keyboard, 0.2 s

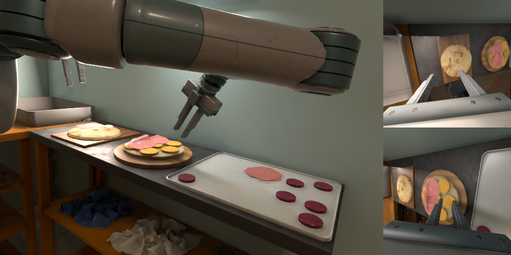R -20 196 824, -41 86 31, 67 51 -53, 30. L -505 82 1120, 23 96 -14, 81 -27 -52, 80. Base. Camera 307, 2 22 98, 100 -8 0

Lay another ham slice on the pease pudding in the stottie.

R> d48 f6 s10 k4 l5
